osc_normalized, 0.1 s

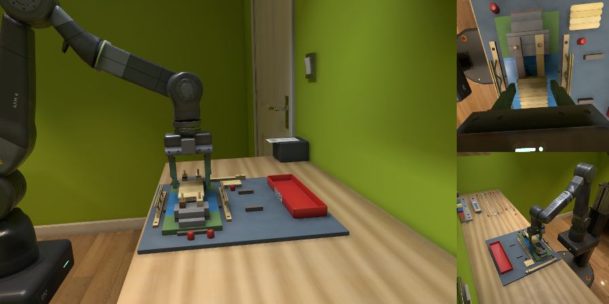R 513 14 915, 0 0 -100, 100 0 0, 69. Base. Camera 529 -765 1148, 10 97 -21, 99 -11 -4

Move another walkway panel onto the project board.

[0.000, 0.004, 0.001, 0.000, 0.000, 0.000, 0.47, 0.000, 0.000, 0.000]
